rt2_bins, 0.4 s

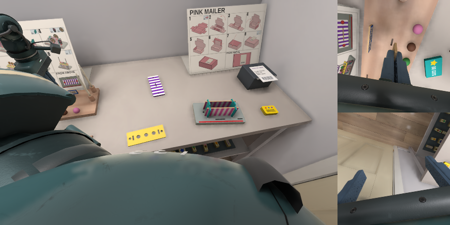R 331 -336 1142, 0 0 -100, 30 95 0, 110. L 211 623 919, 1 0 -100, -74 -67 0, 3. Base. Head 31 53. Camera 93 38 1277, 52 31 -80, 51 -86 0

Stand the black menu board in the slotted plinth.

0 128 128 128 128 128 128 0 150 58 137 125 131 123 255 128 128 128 128 128
